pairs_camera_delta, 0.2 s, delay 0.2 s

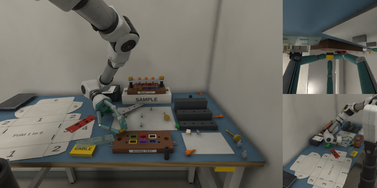R -80 139 641, 61 58 -54, 76 -62 20, 17, tips 0 -17 199, 14 10 199, -9 5 198. Base. Camera 435, -4 -91 -41

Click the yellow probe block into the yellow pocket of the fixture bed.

position x=+0 y=+2 z=+1 rotation rx=-1.0 ry=+0.3 rz=-0.8 grip=-15 thumb thumb_x=+0 thumb_y=+5 thumb_z=-1 index index_x=-5 index_y=-7 index_z=-2 middle middle_x=+0 middle_y=+0 middle_z=+0
